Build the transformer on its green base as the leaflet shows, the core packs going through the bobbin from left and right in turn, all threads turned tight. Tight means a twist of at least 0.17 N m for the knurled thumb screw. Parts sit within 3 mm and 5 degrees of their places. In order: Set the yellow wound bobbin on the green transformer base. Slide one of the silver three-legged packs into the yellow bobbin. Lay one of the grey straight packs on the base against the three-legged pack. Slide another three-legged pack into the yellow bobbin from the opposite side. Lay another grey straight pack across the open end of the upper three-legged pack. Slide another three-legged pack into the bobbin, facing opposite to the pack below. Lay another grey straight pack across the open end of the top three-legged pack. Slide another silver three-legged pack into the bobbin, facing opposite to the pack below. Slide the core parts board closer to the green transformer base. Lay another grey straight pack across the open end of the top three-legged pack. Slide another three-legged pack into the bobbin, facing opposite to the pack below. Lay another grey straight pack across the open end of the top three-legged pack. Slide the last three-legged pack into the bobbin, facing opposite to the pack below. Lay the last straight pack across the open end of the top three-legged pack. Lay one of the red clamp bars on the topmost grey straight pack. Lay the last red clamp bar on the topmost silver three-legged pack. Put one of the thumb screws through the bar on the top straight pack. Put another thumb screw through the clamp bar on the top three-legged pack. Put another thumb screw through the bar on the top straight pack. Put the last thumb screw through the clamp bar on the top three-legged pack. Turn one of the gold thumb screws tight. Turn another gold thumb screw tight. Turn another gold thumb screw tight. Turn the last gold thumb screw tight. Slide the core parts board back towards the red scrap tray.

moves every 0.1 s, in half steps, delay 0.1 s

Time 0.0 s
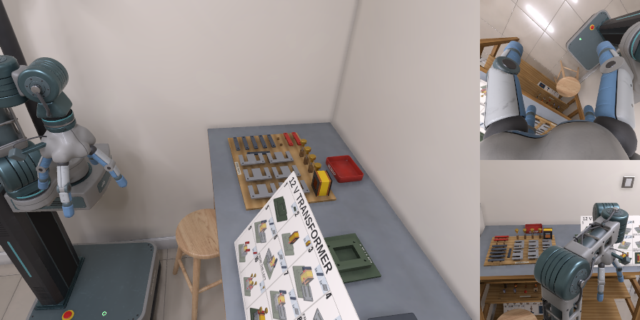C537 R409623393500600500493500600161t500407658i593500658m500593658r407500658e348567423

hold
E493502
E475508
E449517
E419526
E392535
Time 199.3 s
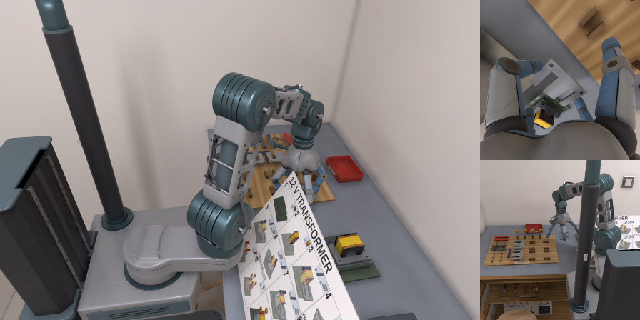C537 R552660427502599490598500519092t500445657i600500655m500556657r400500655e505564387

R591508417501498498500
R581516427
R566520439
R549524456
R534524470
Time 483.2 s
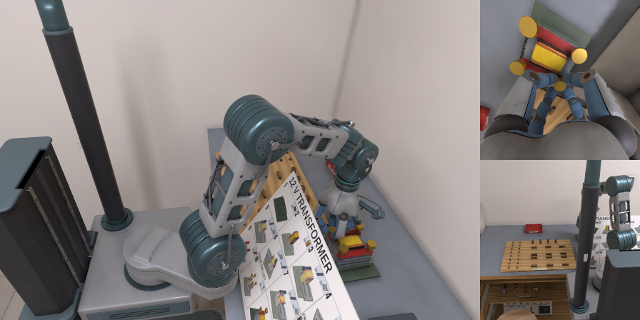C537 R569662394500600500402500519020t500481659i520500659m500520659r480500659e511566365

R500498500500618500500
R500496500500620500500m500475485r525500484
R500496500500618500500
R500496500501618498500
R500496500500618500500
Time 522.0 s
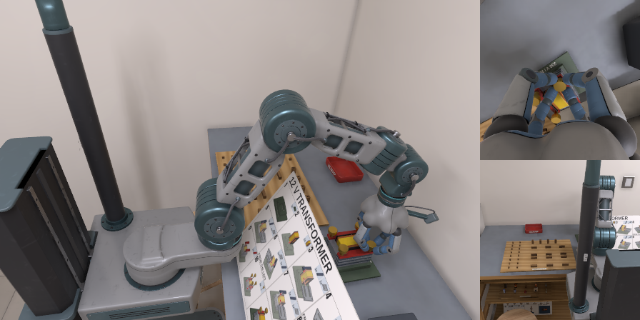C537 R592663382500600499409500458022t500479657i521500657m500521657r479500657e525570379

R499498497500416500500
R499500497500392500500i502500500
R500500500500382500500t500499500i502500500m500502500r498500500
R502500501500378500500t500498500m500502500
R500500500499378502500r498500500
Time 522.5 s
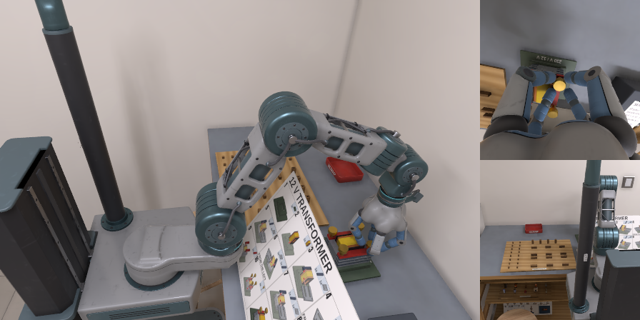C537 R592662382501600499473500404030t500476657i524500657m500524657r476500657e525570376

R500500500499378502500t500499501i501500501
R500500500500378500500
R500500500500378500500
R498500499499378502500e504504478
R500500500499378502500
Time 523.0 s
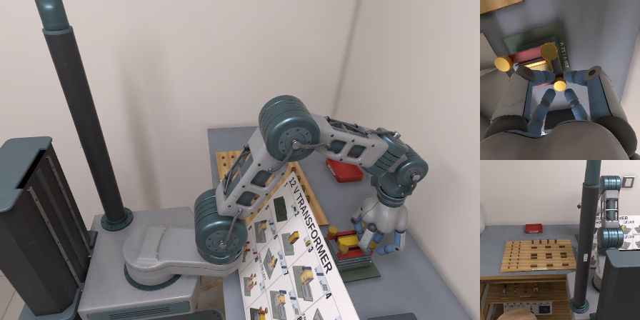C537 R592662382501600499575499433032t500474658i526500658m500526657r474500657e525570373

R501500498500380500500
R500500500500380500500
R499500502499378502500
R500500500499378502500
R500500500500378500500
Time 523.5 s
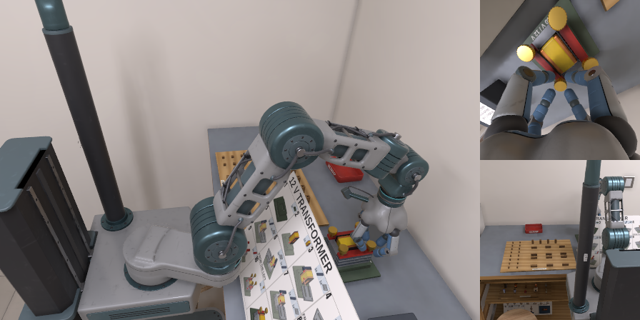C537 R592663382500600500593500537032t500474658i526500658m500526657r474500657e526571368

R500500500500378500500
R500500500500378500500
R500500500499378502500
R500498500500378500500
R500500500500378500500
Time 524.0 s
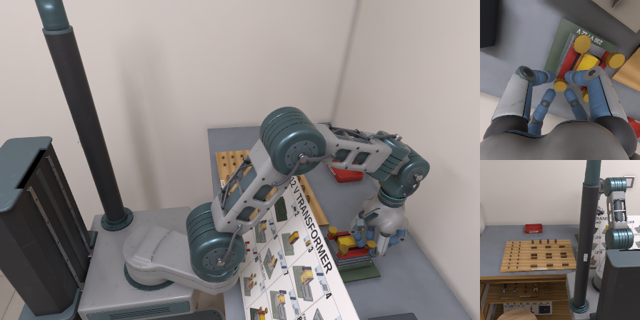C537 R592662382500600500508500600032t500474658i526500658m500526657r474500657e526572366

R500500500500378500500
R500500500498378499500
R500500500498380499500
R500498500500382500500
R500500500500398500500
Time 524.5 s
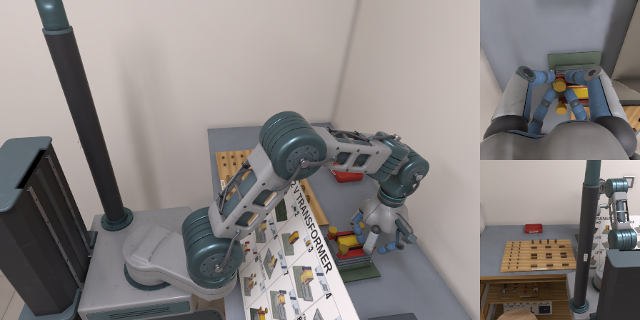C537 R592662382500600499414500552032t500474658i526500658m500526657r474500657e526574364

R500500500500420500500
R500500500500454500500
hold
R500500500500498500500
hold
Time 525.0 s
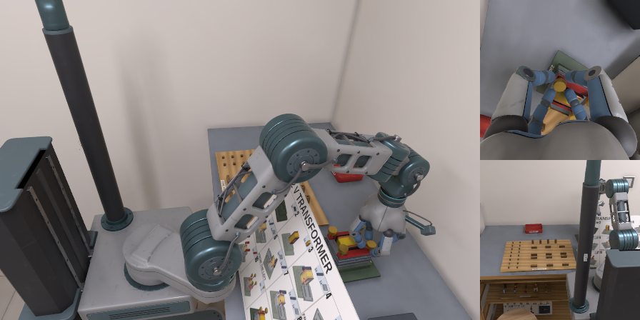C537 R592662382500600500400500505032t500474658i526500658m500526657r474500657e526574363

hold
R500500500500506500500t500512500i488500500m500489500r511500500
R500500500500516500500
R500500500500542500500t500506500i492500500m500489500r511500500
R498500499500570500500t500503498i497500498m500498499r501500499
R498502499500594500500t500510494i487500492m500488493r512500493e500500500
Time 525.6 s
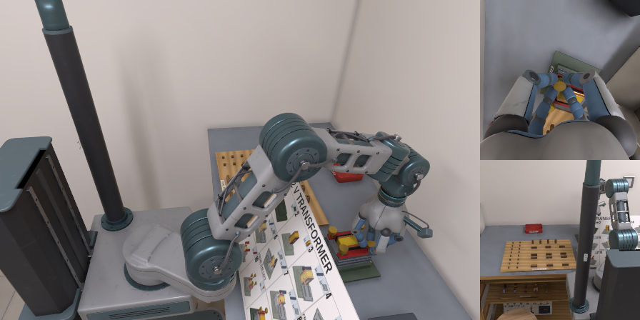C537 R592662382500600500406500534021t500480659i520500659m500520659r480500659e526574363

R500502500500610500500t500518490i476500486m500478486r522500486
R500500500500618500500t500521488i471500482m500471482r529500482
R500498500500620500500r528500483
R500498500501620498500m500472483
R500498500501618498500
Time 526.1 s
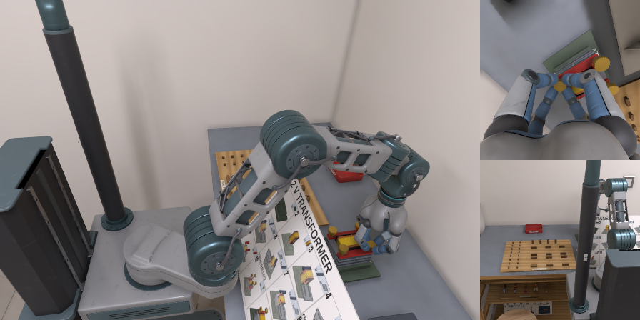C537 R592663382500600500472500596018t500482657i518500657m500519657r481500657e526573364

R500498500500618500500
R500498500500620500500
R500498500500620500500
R500498500500620500500
R501498498500620500500
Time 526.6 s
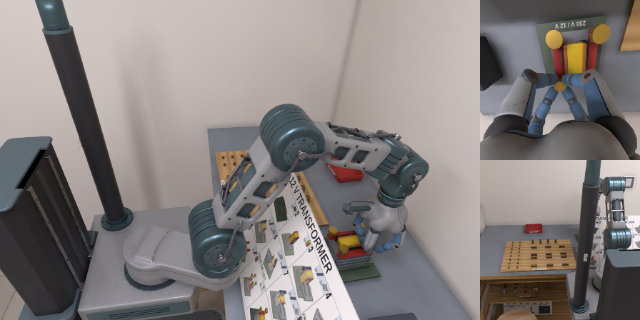C537 R592663382500600500572500570018t500482657i518500657m500519657r481500657e526572367

R501498498501620498500
R501498498501620498500
R501498498500620500500
R501498498500620500500e500500506
R501498498500620500500
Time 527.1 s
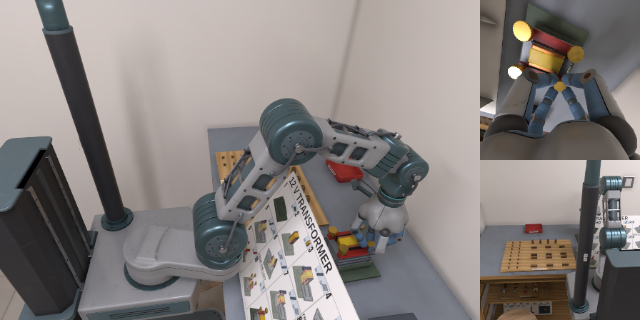C537 R592663383500600500595500469018t500482657i518500657m500519657r481500657e526571371

R501498498501620498500
R501498498500620500500
R499498497500620500500
R499498497500620500500
R499498497501620498500
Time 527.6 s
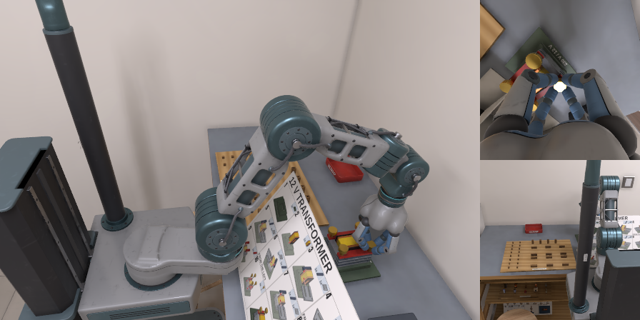C537 R592663383500600500517500402018t500482657i518500657m500519657r481500657e526571374

R499498497500622500500
R498498499500622500500
R498498499500618500500
R498498499500604500500
R498498499500584500500
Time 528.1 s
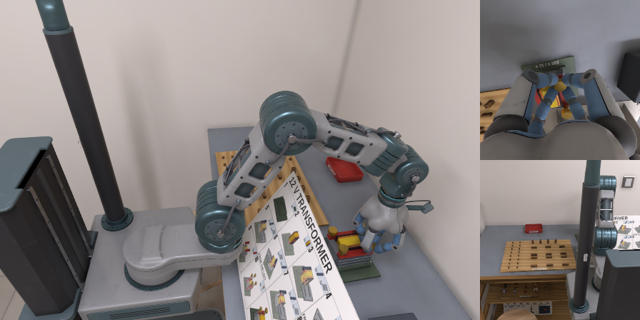C537 R592663382500600500418500443018t500482657i518500657m500519657r481500657e525570378

R498498499500550500500
hold
hold
hold
Rt500510495i485500492m500485492r515500492
Rt500499500i499500500m500500499r499500500
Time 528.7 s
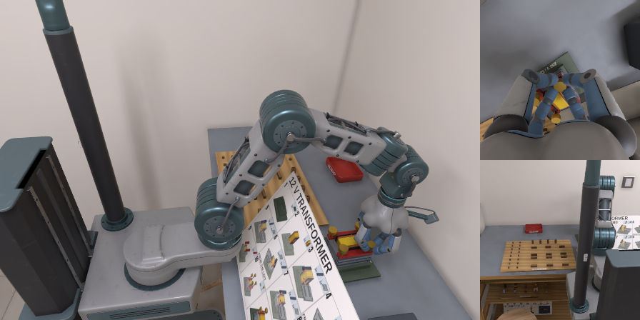C537 R592663382500600500408500460018t500482657i518500657m500519657r481500657e525570379

Rt500498500i502500500m500502500r498500500
R498498499t500496500i504500500m500504500r496500500
Rt500494499i507500499m500506500r494500499
Rt500494499r494500500
Rt500496500i504500500m500503500r497500500
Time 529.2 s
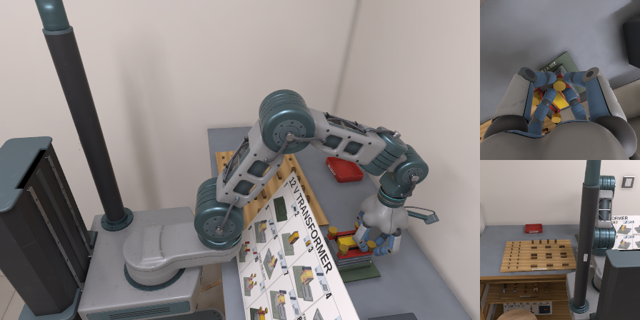C537 R592662382500600500408500462029t500476657i524500657m500524657r476500657e525570379

Rt500499500i501500500
hold
Rt500501500
R500496500
R500490500
R500476500500496500500
R500464500500490500500
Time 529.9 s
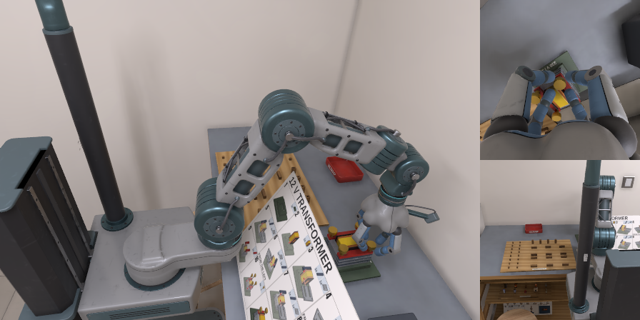C537 R592660382500600500408500461033t500474657i526500657m500526658r474500657e524570379

R501460503498468499500
R500466506498438499500
R499476510499412502500e496496486
R497482509499394502500
R499486508500386500500
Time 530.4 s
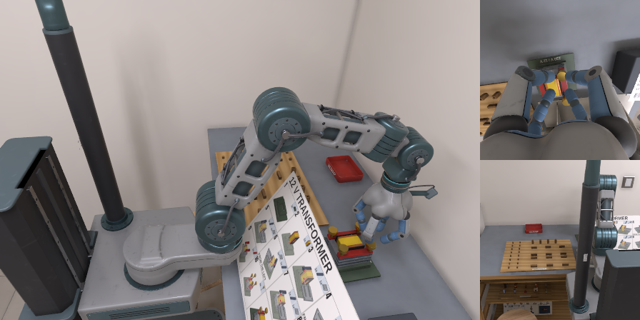C537 R592652384500600499438500421033t500474657i526500657m500526658r474500657e522569378

R498488512500384500500
R498492512499382502500
R499494510499382502500
R499494510500382500500
R498494512502382501500
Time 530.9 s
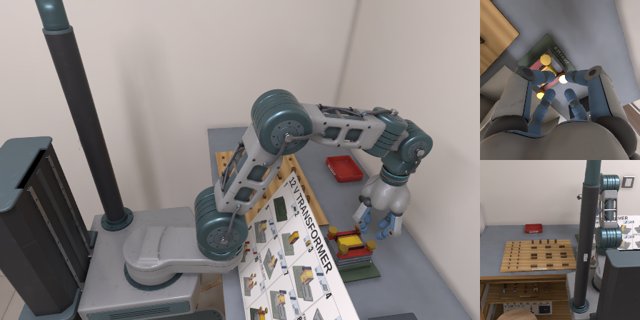C537 R591650387500600499539499408033t500474657i526500657m500526658r474500657e522568375

R498496512499382502500
R499498510499382502500
R499498510499382502500
R497498509500382500500
R499500510500382500500
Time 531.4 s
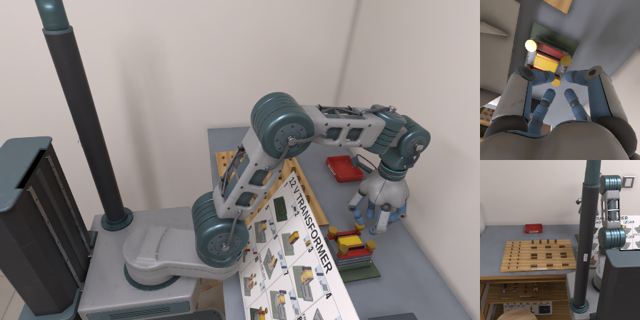C537 R591649389500600499600500491033t500474657i526500657m500526658r474500657e522569373

R498500512500382500500
R498500512499382502500
R499500510499382502500
R499502510499382502500e504508489
R499504510500382500500
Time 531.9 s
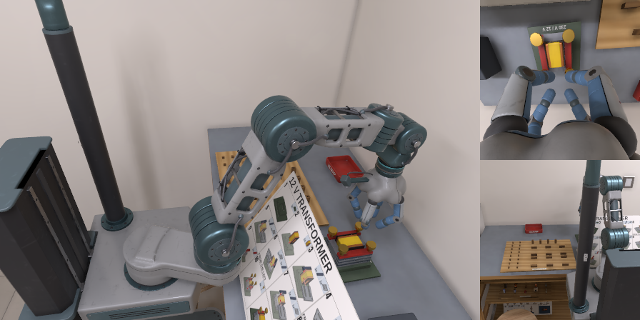C537 R590649393500600499545501589033t500474657i526500657m500526658r474500657e523570371

R497504509500382500500
R498504512500382500500
R498506512499382502500
R499508510499382502500
R499510510500384500500
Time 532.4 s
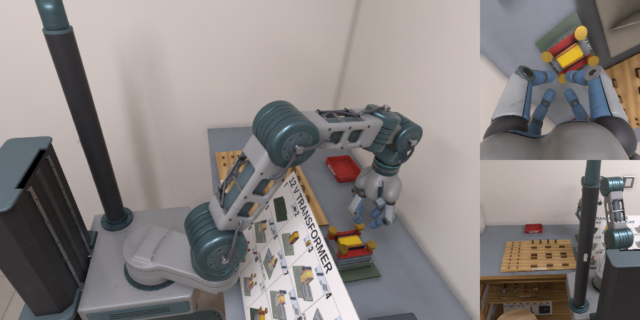C537 R590651395500600499452501588033t500474657i526500657m500526658r474500657e523572370

R498512512500384500500
R497514509500392500500
R497518508500406500500
R498526506500430500500
R499534504500458500500
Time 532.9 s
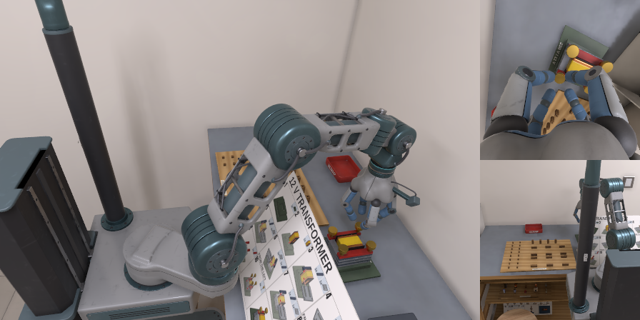C537 R589655398500600499401500512033t500474657i526500657m500526658r474500657e524573370

R499534502500480500500
R500526500
R500516500
R500508500
R500504500
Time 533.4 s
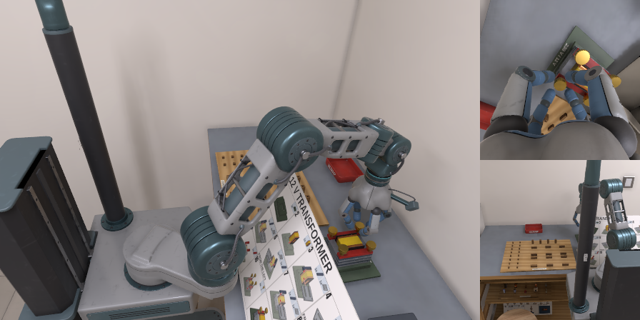C537 R589661398500600499400500498033t500474657i526500657m500526658r474500657e526575371

hold
hold
hold
Rt500512500i488500500m500488500r511500500
R500500500
R500500500500504500500i489500500m500489500r511500500
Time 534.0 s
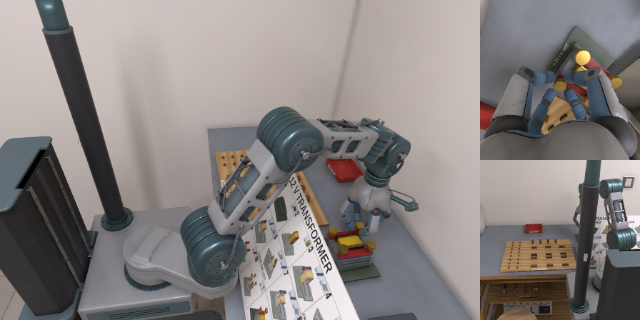C537 R589662398500600499400500498021t500481658i520500658m500520658r480500658e526575370

R500502500500510500500t500502498i496500497m500495497r504500498
R500504500500528500500t500506495i489500493m500488492r510500493
R500506500500548500500t500511492i483500488m500481488r517500489
R500504500500580500500t500509495i486500492m500485491r513500492
R500502500500606500500t500509495i485500492m500484491r514500492
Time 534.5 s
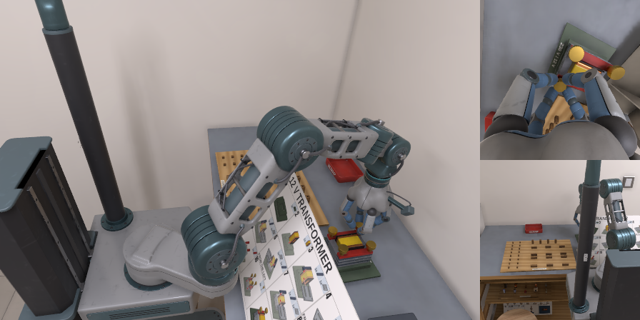C537 R589662398500600499403500525019t500481657i519500657m500519657r481500657e526575371

R500500500500618500500t500510495i484500492m500483491r515500492e500500500
R500500500501620498500
R500500500501620498500
R500500500500622500500
R500500500500622500500
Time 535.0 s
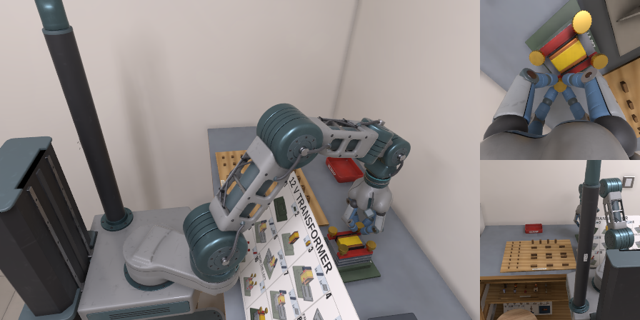C537 R589662398500600499475501597019t500481656i519500657m500519657r481500656e526574372

R500500500500622500500
R500500500500620500500
R502500501500620500500
R502500501501622498500
R500500500499622497500
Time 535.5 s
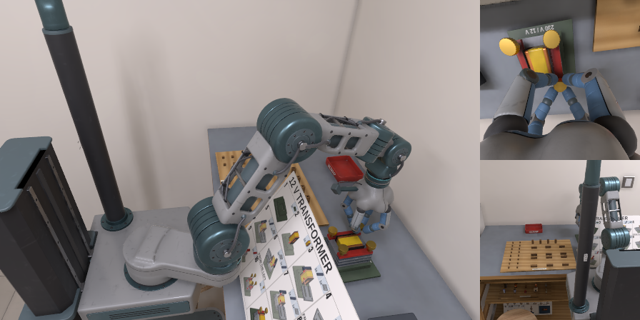C537 R589662398500600500575501566019t500481656i519500657m500519657r481500656e526572374

R502500501500620500500
R502500501500620500500
R502500501500622500500
R502500501499622497500
R500500500499620497500e497498508
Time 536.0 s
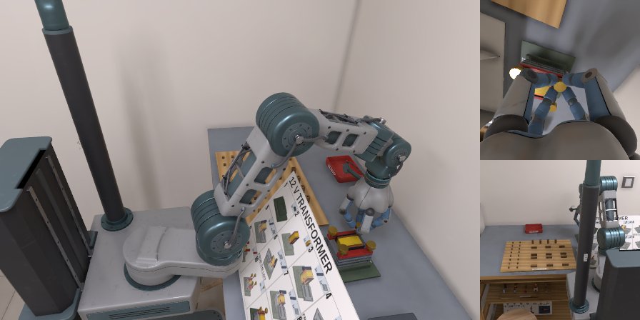C537 R589662398499600500592500462019t500481656i519500657m500519657r481500656e525571378

R500500500501620498500
R502500501500620500500
R500500500500622500500
R500500500500622500500
R500500500501620498500
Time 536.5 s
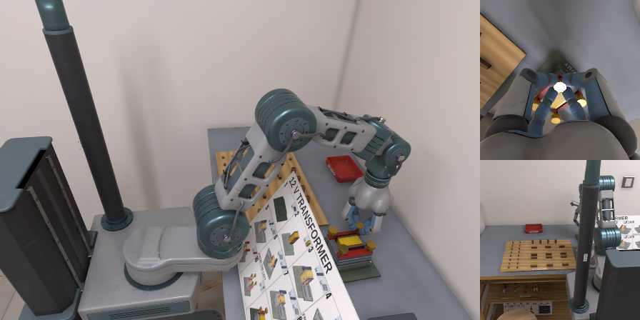C537 R589662398500600500508500400019t500481656i519500657m500519657r481500656e524570380

R500500500498620499500
R500500500498618499500
R500500500500602500500
R500498500501580498500
R500500500500546500500
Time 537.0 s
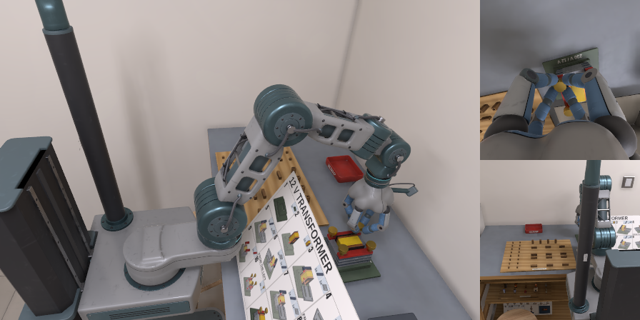C537 R589662398500600500420500440019t500481656i519500657m500519657r481500656e524570384

hold
R500498500500502500500t500508496i487499493m501486492r512499494
Rt500506497i490499495m501488494r509499496
Rm501488494
hold
Rt500505498i492500496m501491496r507500497
Rt500502500i497500499m500497499r502500499
R500500500500494500500t500499500i501500500m500501500r499500500
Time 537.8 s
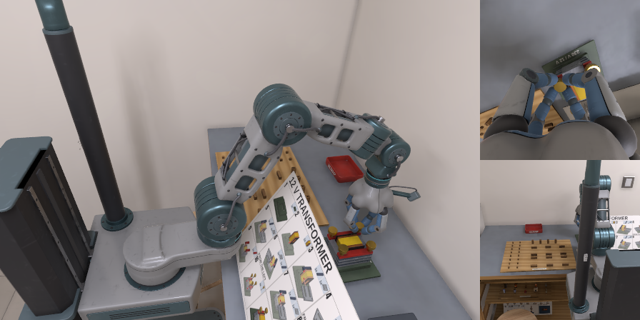C537 R589662398500600500413500451020t500481656i519500657m500520657r481500657e523570385

R500500500500474500500t500497500i503500500m500503500r497500500
R500500500500448500500t500496500i504500500m500504500r496500500
R500500500500418500500t500497500
R500500500500394500500r498500500e505502480
R500500500499382502500t500498500i502500500r499500500
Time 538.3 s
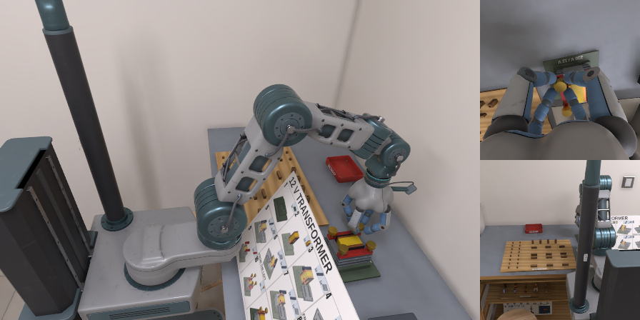C537 R589662398500600500435500424028t500477657i523500657m500524657r477500657e523570384

R501500498499380502500m500501500r498500500
R500498500500380500500t500498500m500501500
R500498500500380500500i501500500m500501500
R498500499501380503500m500501500
R500500500501380503500
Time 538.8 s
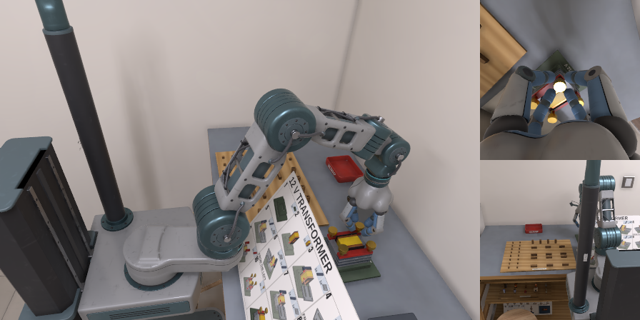C537 R589662398500600499537499407032t500475657i525500657m500525657r475500657e524570380

R500500500500382500500
R500500500500382500500
R500500500499380502500
R500500500499380502500
R500500500500380500500
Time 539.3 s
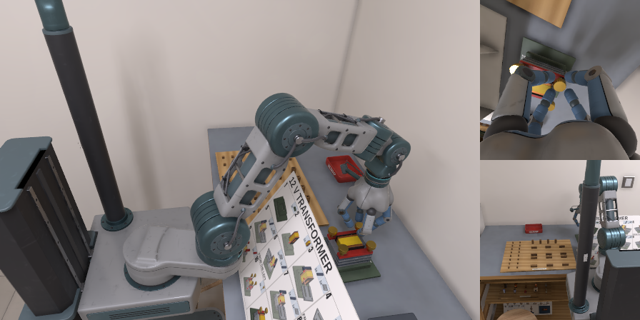C537 R589662398500600499600500490032t500474657i525500657m500526657r474500657e525571377

R500500500502380501500
R500500500499380502500
R500500500499380502500
R500500500500380500500
R500500500500380500500
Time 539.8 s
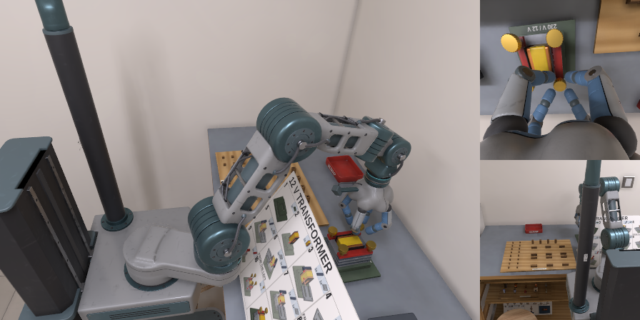C537 R589662398500600499554501584032t500474657i526500657m500526657r474500657e526572374

R500498500500380500500e503508486
R500498500499380502500
R499500497499382502500
R500500500500382500500
R499500502500380500500
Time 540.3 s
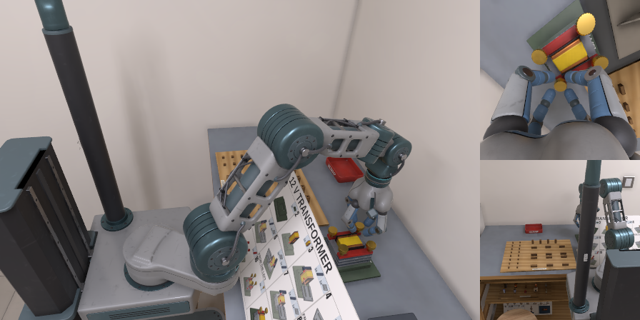C537 R589662398500600499450501587032t500474657i526500657m500526657r474500657e526574372

R500500500500382500500
R500500500500398500500
R500500500500420500500
R500500500500454500500
hold
